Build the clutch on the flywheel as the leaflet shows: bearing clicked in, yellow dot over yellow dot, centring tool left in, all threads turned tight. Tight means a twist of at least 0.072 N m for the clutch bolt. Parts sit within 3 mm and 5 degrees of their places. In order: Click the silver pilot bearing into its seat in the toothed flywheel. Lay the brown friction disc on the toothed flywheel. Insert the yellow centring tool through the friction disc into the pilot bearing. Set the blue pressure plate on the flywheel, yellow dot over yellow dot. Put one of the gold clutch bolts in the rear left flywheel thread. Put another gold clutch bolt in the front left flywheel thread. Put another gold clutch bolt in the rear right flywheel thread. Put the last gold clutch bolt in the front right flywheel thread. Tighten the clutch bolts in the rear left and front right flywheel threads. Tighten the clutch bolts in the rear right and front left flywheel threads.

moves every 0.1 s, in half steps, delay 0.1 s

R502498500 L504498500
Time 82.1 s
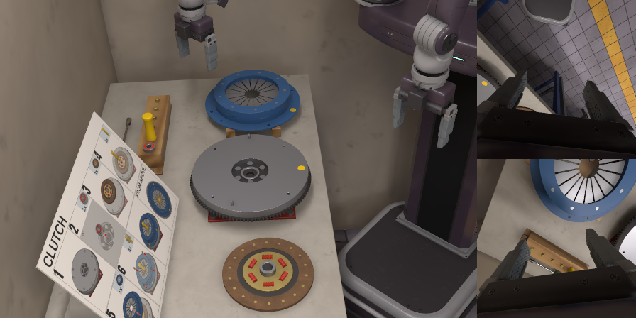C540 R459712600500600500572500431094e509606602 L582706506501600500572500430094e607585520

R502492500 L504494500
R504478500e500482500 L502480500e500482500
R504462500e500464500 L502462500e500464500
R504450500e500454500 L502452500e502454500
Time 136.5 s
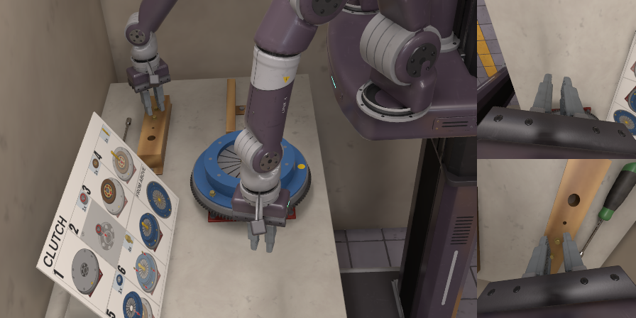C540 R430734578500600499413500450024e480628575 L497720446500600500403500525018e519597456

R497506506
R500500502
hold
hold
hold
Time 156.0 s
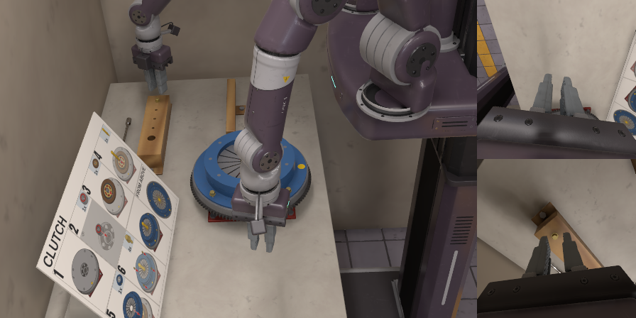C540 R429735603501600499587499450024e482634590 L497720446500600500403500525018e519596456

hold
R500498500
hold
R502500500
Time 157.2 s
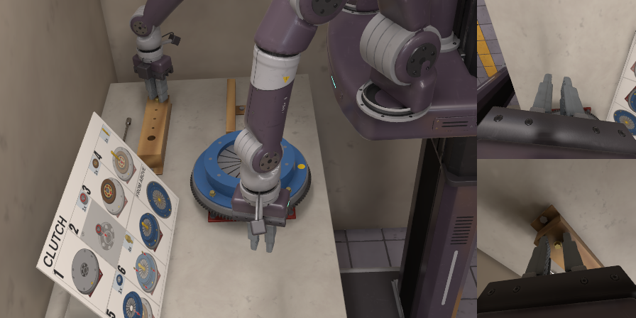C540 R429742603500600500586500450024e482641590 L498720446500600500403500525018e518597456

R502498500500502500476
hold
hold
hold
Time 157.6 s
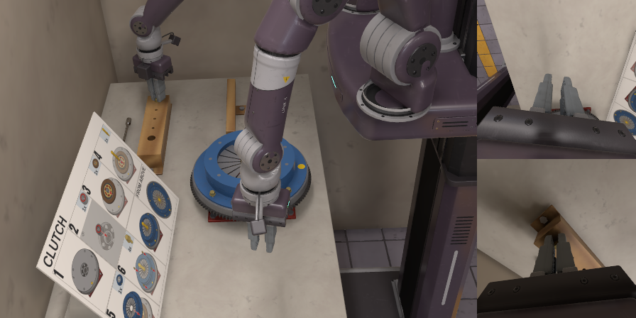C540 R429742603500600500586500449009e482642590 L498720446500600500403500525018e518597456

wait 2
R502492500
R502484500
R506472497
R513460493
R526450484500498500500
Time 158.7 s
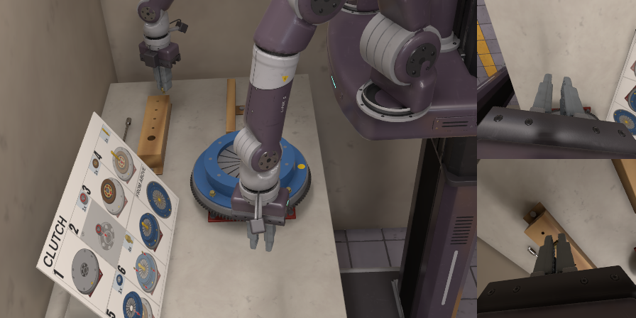C540 R437729597499600500588501452009e484620587 L497720447500600500403500525018e518597457

R601484431500484498500 L450508582
R603488429500484498500 L438510601
R605488427498484498500 L432510610
R605488427498484498500 L431510614
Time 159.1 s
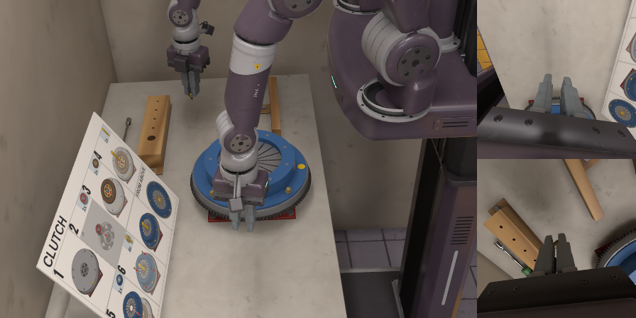C540 R457725582499600501592502462009e490606578 L487722463501600499403501525018e511599468

R605488429500486498500 L433510612502502502500
R607488432500488498500 L442516603
R609490434500490498500 L454524588
R612492438498494498500 L472530564
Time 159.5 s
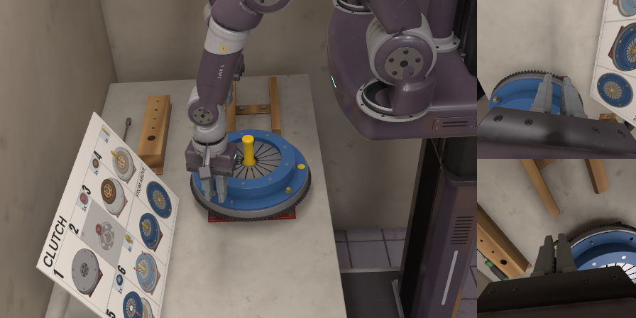C540 R479723566499600501596501472009e497598566 L473725487501600499403501526018e503605483

R614496442 L488534539
R611502448500498500500 L498528520
R603508455 L503520508
R576518461
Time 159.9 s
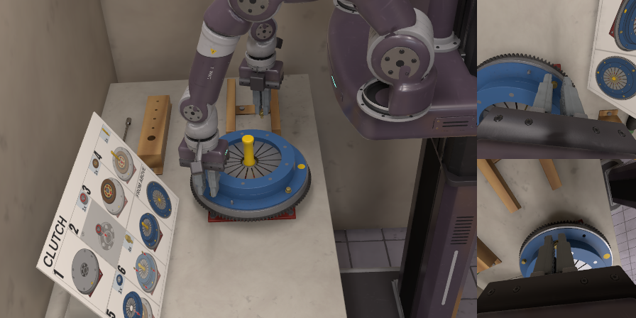C540 R502722553499600500597501474009e507595553 L470732496501600499404501526018e500612490

R549530468 L502502502
R524540480
R505542490
R498532496
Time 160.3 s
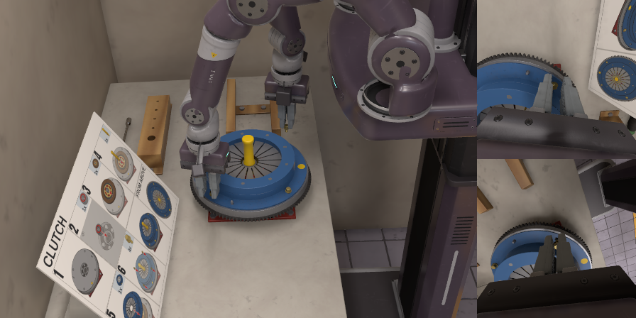C540 R514728546499600501597501475009e510601543 L470734497500600500404500526018e500613490

R498520498
R500508498e608514566
Re610506568
Re612504569
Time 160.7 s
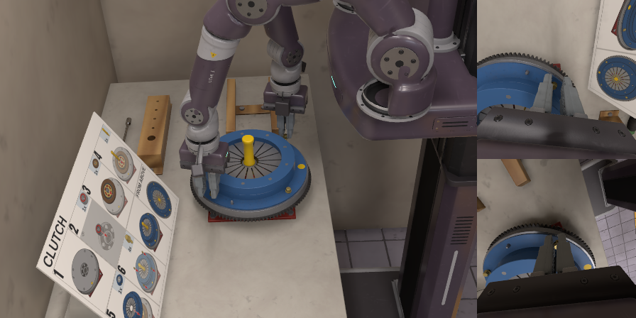C540 R513733545500600500597501475009e508606541 L470734497500600500404500526018e500613490

Re610504568
Re610504568
Re610504568
Re610504568
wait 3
R498500496 L504500502
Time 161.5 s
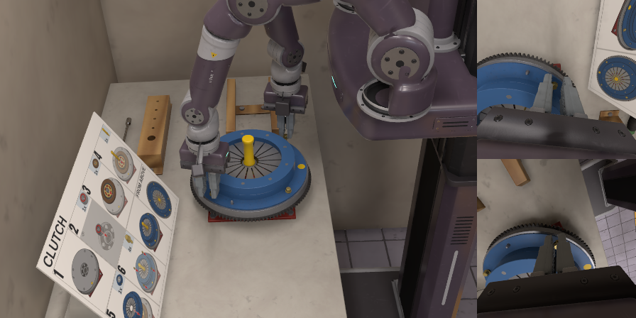C540 R513733545499600500597501475009e509606541 L470734497500600500404500526018e500613490

R497500494 L507502507
R497500494 L509504509
R498504496 L506506505
R500506498 L502506502
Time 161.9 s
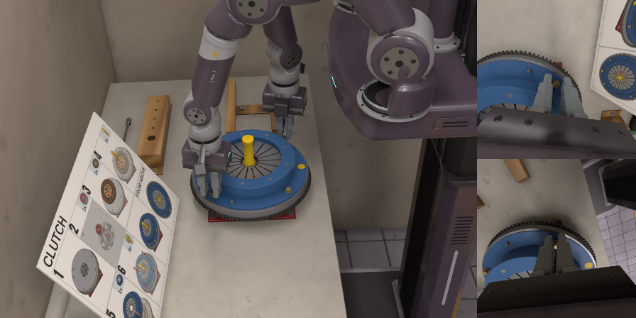C540 R512734544499600500597501475009e509606541 L471734498500600500404500526018e500614491

R502508500 L500506500
R502508500 L502506500
R502506500 L502504500
R502506500
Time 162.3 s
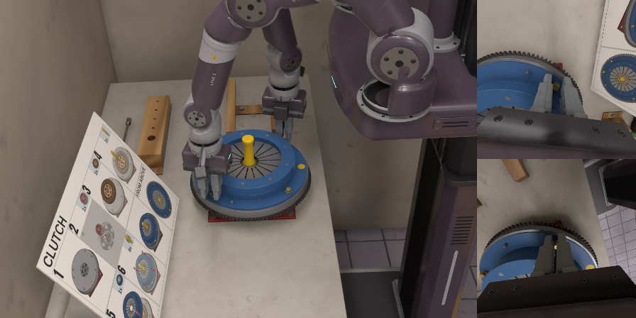C540 R512736544500600500597501475009e508608540 L471736498500600500404500526018e499615491

R502508500
R500506500 L502498500
R502498500
hold
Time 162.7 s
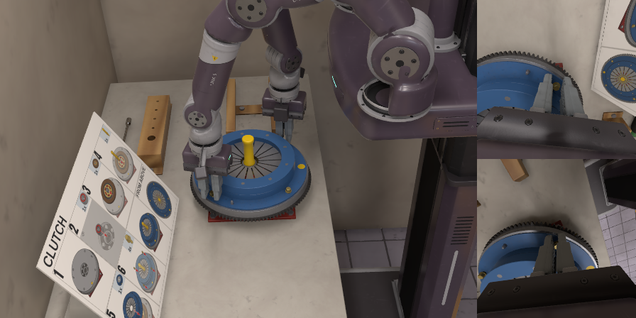C540 R512736543500600500597500475009e508609540 L471736498500600500404500526018e499615491

hold
hold
hold
hold
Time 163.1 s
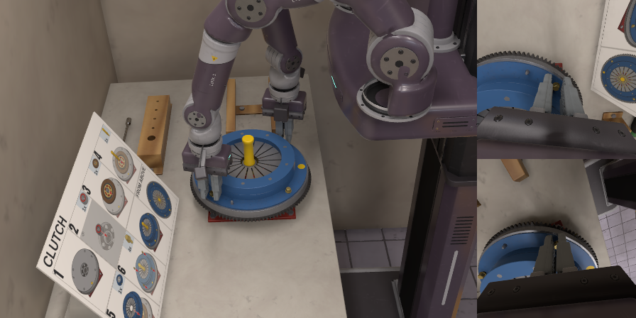C540 R512736543499600500597501475009e508609540 L471736498500600500404500526018e499615491

R502500500500504498500 L502498500500504500482
R502502500500514498500 L502498502500514500500
R504502498500548500500 L500500502500546500500
R506502499500584500500 L498500504500584500500
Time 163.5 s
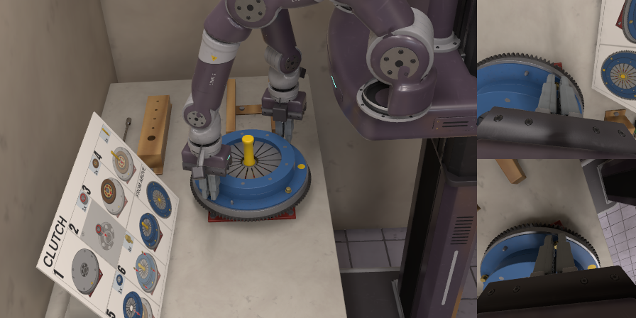C540 R512736543500600500594500466009e507609540 L470736498500600500406500535009e499615491

R508502497500604500500 L497500506500604500500
R507502495500608500500 L497500508500606500500
R507502495500590500500 L499500506500588500500
R505502494500564500500 L501498506500564500500
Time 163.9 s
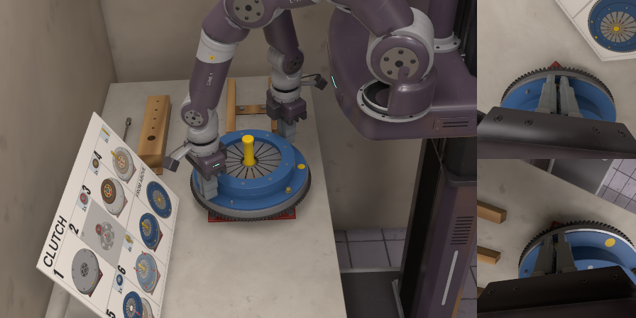C540 R513736542500600500546500411009e508609539 L469736499500600500454501589009e498616492

R504502496500534500500 L502498504500534500500
hold
hold
R502500502498452498510 L504500498502452500510
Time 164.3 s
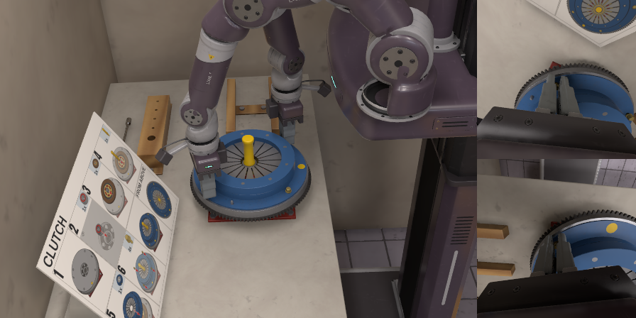C540 R513736542500600500526500404009e509609538 L469736499500600499474501597009e498616492

R499498506498404498507 L507500495502402500507
R497498508498384500500 L509498495500382500500
R495498506500388500500 L509498495500388500500
R496498504500414500500 L506498497500414500500
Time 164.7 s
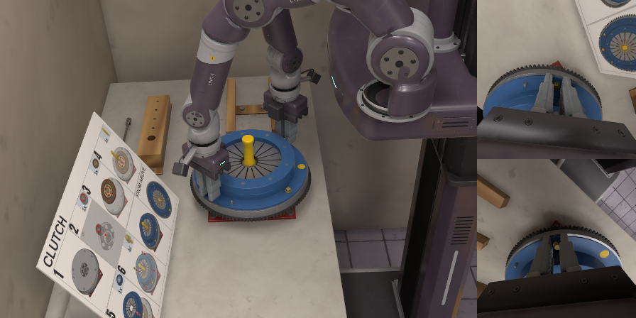C540 R513736543501600500581499441016e508609540 L470736498500600500419500559016e498615491

R496498502500444500500 L504498498500444500500
R498498502500472500500 L504498500500472500500
R502498500500500500484 L502500500500498500484
R506500499500548502500 L498498502500548500500
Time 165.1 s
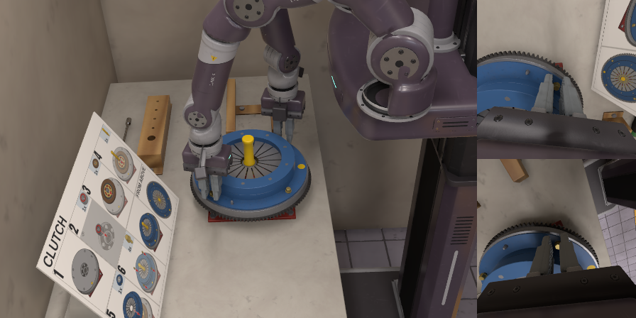C540 R512736544501600500596499474016e507609541 L471736498500600500404500527016e499615491

R508500497500592502500 L498498504500594500500
R507500495500614500500 L497498506500614500500
R507500493500614500500 L497498506500612500500e504504502
R505500494500588500500 L499498506500588500500
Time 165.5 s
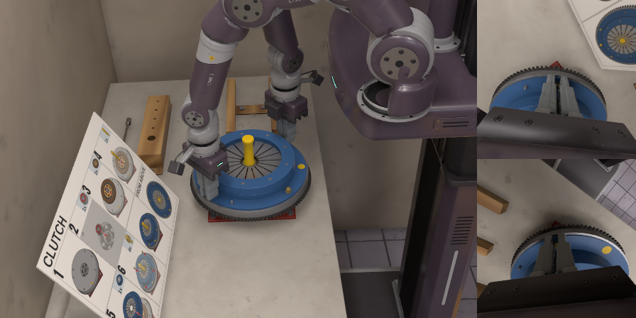C540 R513736543500600500559500419009e508609540 L469736499500600500441500581009e498616492

R502500496500548500510 L502498504500548502510
R500500500500480500507 L504498500500480502507
R499500506498416500500 L504498496502416500500
R497498508498388500500 L507498495502388500500
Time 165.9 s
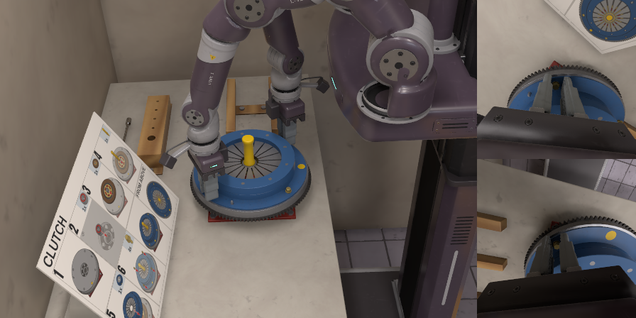C540 R513736542500600500549500413016e509609539 L470736499500600500451500587016e499616492

R495498506500388500500 L507498495500388500500
R496498504500414500500 L506498497500414500500
R498500502500444500500 L506498499500444500500
R500500502500472500500 L504500498500472500500
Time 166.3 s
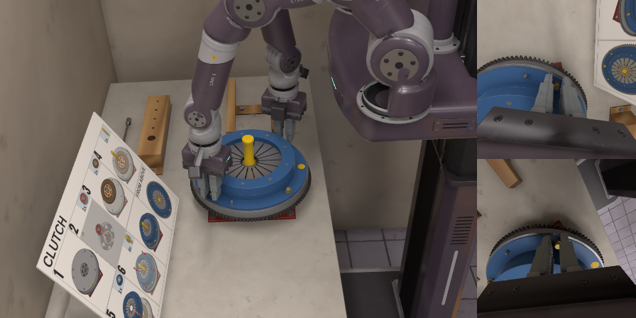C540 R512736544501600500594499467016e508609541 L471736498500600500406500534016e499615491

R502498500500500500484 L502500500500498500484
R506498499500548500500 L498498502500548500500
R506500497500594502500 L496498504500594500500
R507500495502614502500 L497498506500614500500
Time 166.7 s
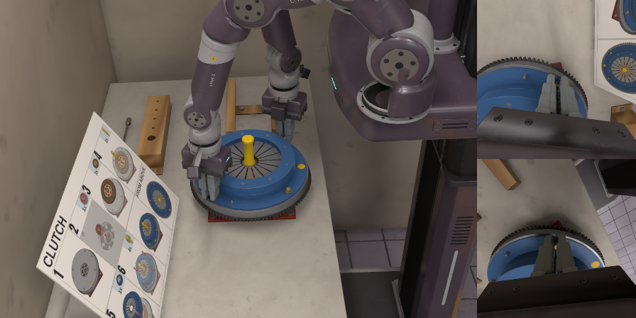C540 R512736543501600500587499451009e508609541 L470736498500600500413500549009e499615491

R507498493502612500500 L497498508498612500500
R505500494500586500500 L499498506498586500500
R502500496498548500510 L502498504500548500510
R500500500498480500507 L504498500502480500507
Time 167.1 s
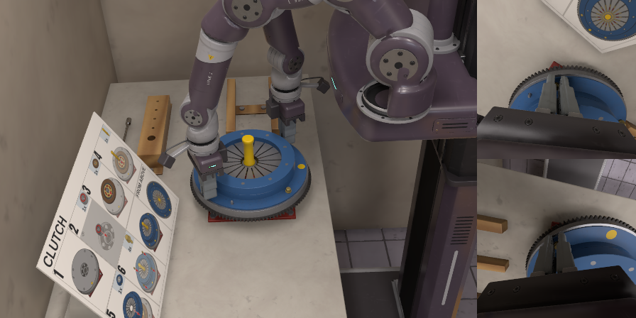C540 R513736542500600500534500406009e509609539 L469736499500600499466501594009e498616492

R497500506500418500500 L506498497502418500500
R497498508500388500500 L507498495500388500500
R495498506498388500500 L509498495500388500500
R496498504498414500500 L506498497500414500500
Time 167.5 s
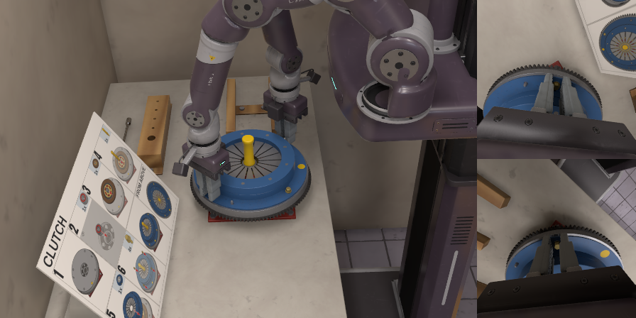C540 R513736543501600500581499441016e508609540 L470736498500600500419500559016e498615492

R498500502500444500500 L504498498500444500500
R500500500500472500500 L504498498500472500500
R502498500500498500484 L502500500500498500484
R506498499502548502500 L498500502500548500500
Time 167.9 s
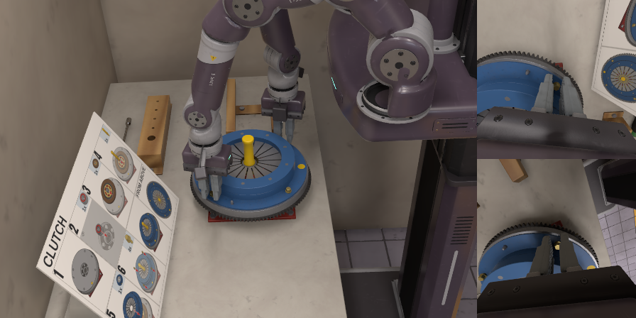C540 R512736544501600500596499474016e507609541 L471736498500600500404500527015e498615491

R506498497502594502500 L498498504500594500500
R507498495500614500500 L497498506500614500500
R507498493500612500500 L497498506500612502500
R505498494500586500500 L499498506500586502500
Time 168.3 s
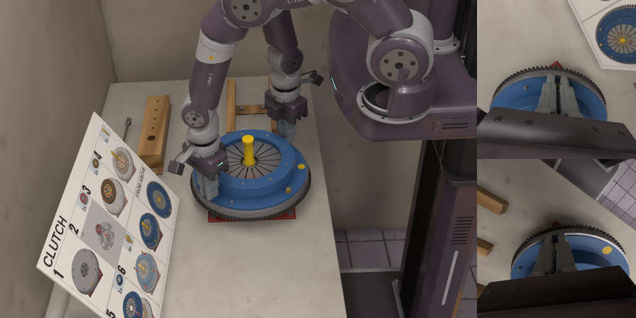C540 R513736543501600500559500419009e508609540 L469736499500600500442500581009e498615492

R502498496500548500510 L502498504500548500510
R500498500498480500507 L504498500500480500507
R499498506498418500500 L504500496500416500500
R497500508498388500500 L507498495502388500500
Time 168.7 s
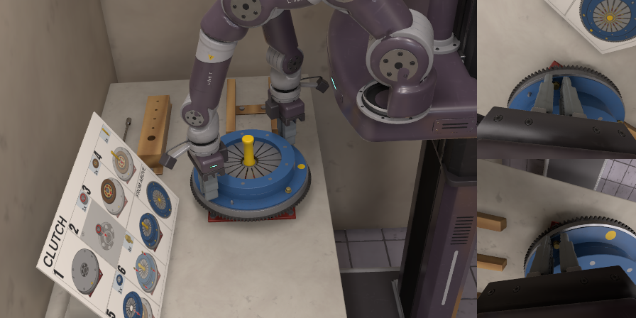C540 R513736542501600500549499413016e508609539 L470736499500600500451500587016e498615492

R495500506500388502500 L509498495502388500500
R496498504500414502500 L506498497500414500500
R498498502500444500500 L506500499500444500500
R500500502500472500500 L504498500500472500500
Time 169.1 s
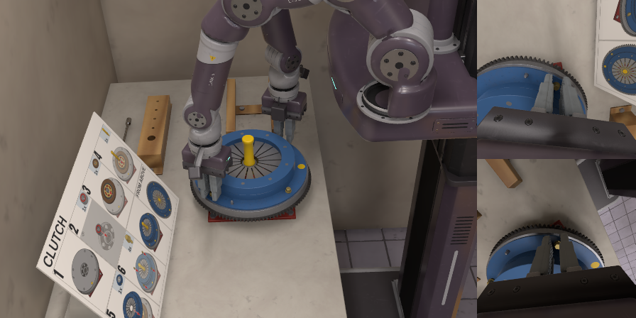C540 R512736544500600500594500467016e508609541 L471736498500600500406500534016e498615491

R502500500500500500484 L502498500500500500484
R506498499500548500500 L498498502500548500500
R508498497502592500500 L498500502498592500500
R507498495502614500500 L495498506498614500500
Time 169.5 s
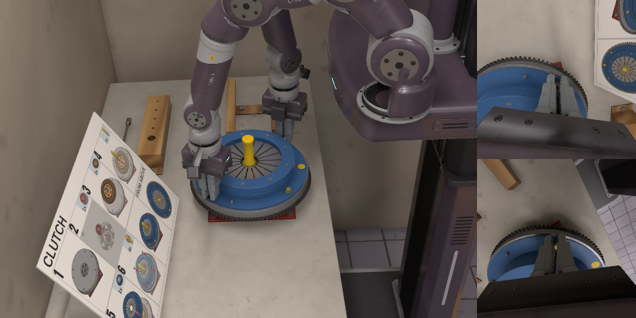C540 R512736543500600500587500451009e508609541 L470736498500600500413500549009e497615491

R507498495500612500500 L497498506500612500500
R505498494500586500500 L499498506500588500500
R502498496500556500500 L500498504500556502500
R502498498498528502500 L502498502500528500500
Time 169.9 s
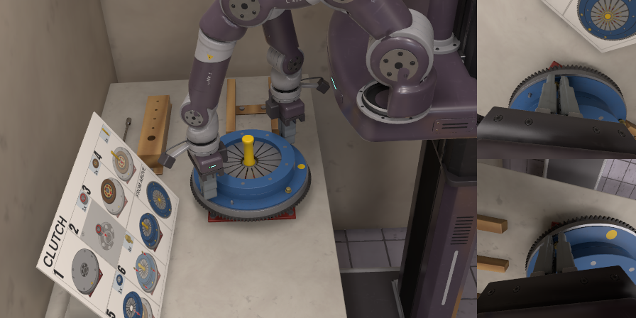C540 R513736542501600500534500406009e509609539 L469736499500600500467500594009e497615492

R502498498500510502500 L502498502
R502498500500502500500
hold
hold
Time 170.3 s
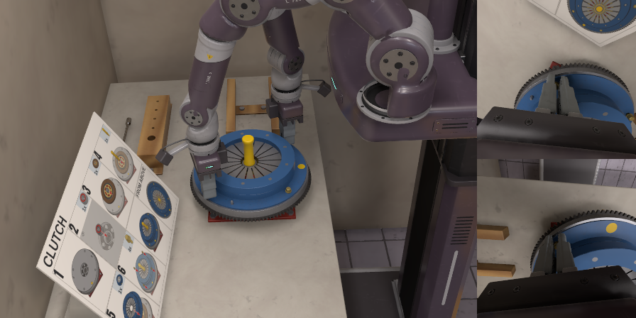C540 R513736542501600500525500403009e509609539 L469736499500600500474500597009e497615493

R500498502500450500510 L504498498502452500510
R497498506500402500507 L505500494502402500507
R495500508498384500500 L507500493500384500500
R495500508498388500500 L509498495500388500500
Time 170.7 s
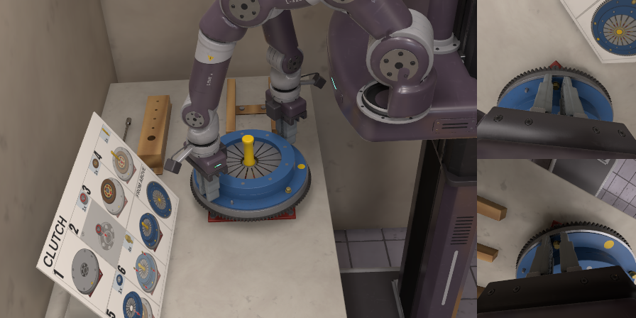C540 R513736543500600500566500425016e509609540 L470737499500600500433500575016e497615492

R498498504500414500500 L506498497500414500500
R500498502500444500500 L506498499500444500500
R500500500500472500500 L504498500500472500500
R502500500500500500484 L502498500500500500484
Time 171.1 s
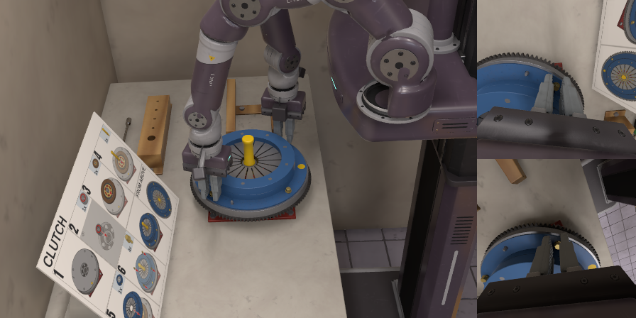C540 R512736544501600500596499473016e508609541 L471737498500600500404500527016e497615491

R504498498502548502500 L498498502500548500500
R506498497502592502500 L496498504500592500500
R507498495500614500500 L497498506498614500500
R507498495500614500500 L497498508498612500500
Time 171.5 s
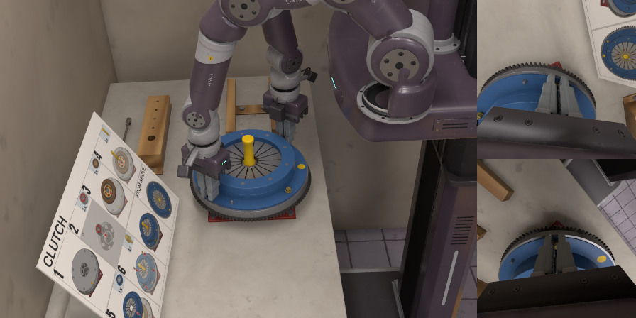C540 R513736543500600500575500434009e509609540 L470737498500600500425500566009e497615492

R505498494500588500500 L499498506500588500500
R502498496500550500510 L502498504502550500510
R500498500498480500507 L504498500500480500507
R499498506498416500500e490500503 L506498497500416500500
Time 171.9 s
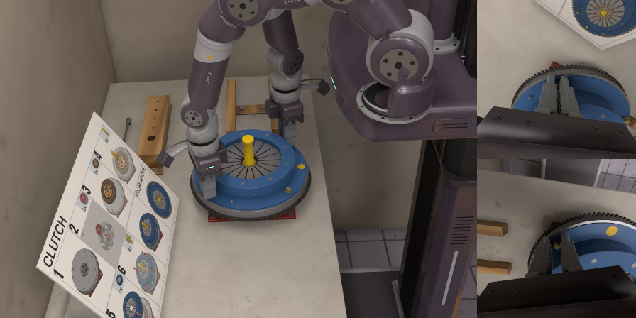C540 R513736542501600500534500406019e509609539 L469737499501600500466500594019e496615492

R497500508498388500500 L507498495500388502500
R495500506500388500500 L507500495500388502500
R498500504500414500500 L506500497502414500500
R498498502500444502500 L506498499502444500500
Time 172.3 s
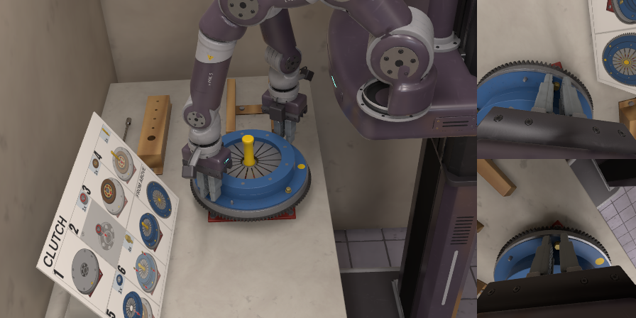C540 R512736543501600500590499457016e507609540 L470737498500600500410500543016e496615492

R500498502500472502500 L504498498500472500500
R502498500500498500484 L502498500500500500484
R504498498500548500500 L498498502500548500500
R506498497500594500500 L496498504498592500500
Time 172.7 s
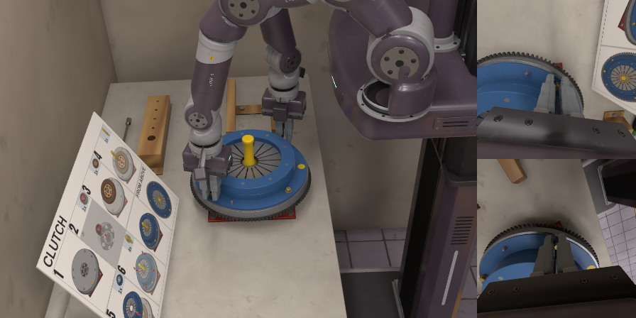C540 R512736544501600500595499468009e507609541 L470737498500600500405500533009e496614492

R507498495500614500500 L497498506498614500500
R507498493502612500500 L497498506500612500500
R505498494502586500500 L499498506500588500500
R502498496498548502510 L502498504500550500510
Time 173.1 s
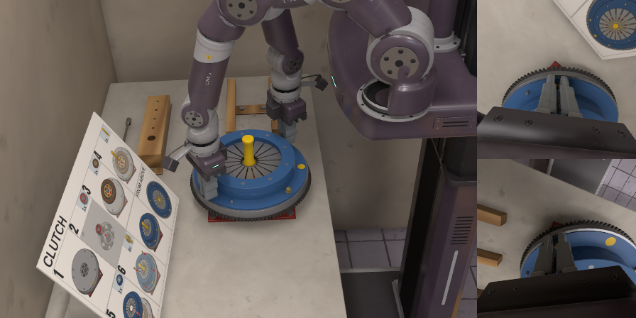C540 R513736543501600501543500410009e508609539 L469737499500600500457500590009e496615492

R500498500498480502507 L504498500500480500507
R499500506500418500500 L506498497502416500500
R497500508500388500500 L507498495502388500500
R495498508500388500500 L507498495500388500500
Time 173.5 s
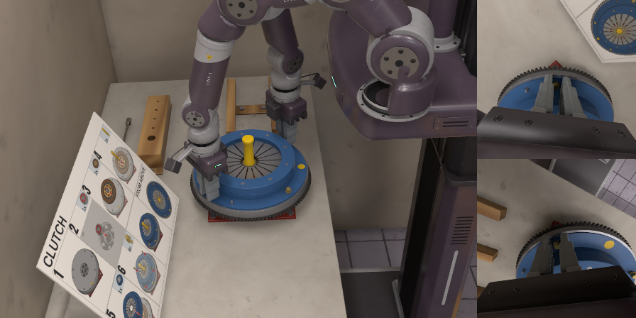C540 R513736543500600500566500425016e508609539 L470737499500600500434500575016e496615492

R496498504500414500500 L506498497500412500500
R500500502500444500500 L506498499500442500500
R502500502500472500500 L504498498500472500500
R502498500500498500484 L502498500500500500484
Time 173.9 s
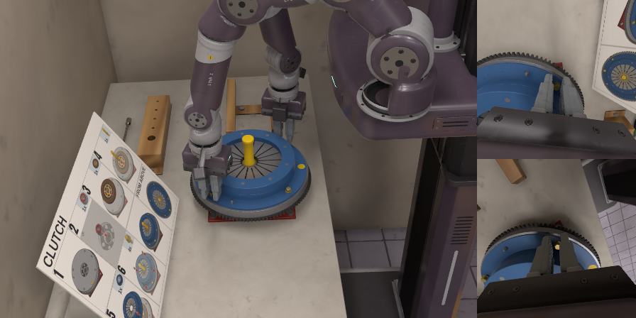C540 R512736544500600500596500473016e507609540 L471737498500600500404500527016e496614492

R504498498500548500500 L498498502500548500500
R508498497500594500500 L498500504498594500500
R507498495500614500500 L497500506498614500500
R507498495500612500500 L497500508500612500500
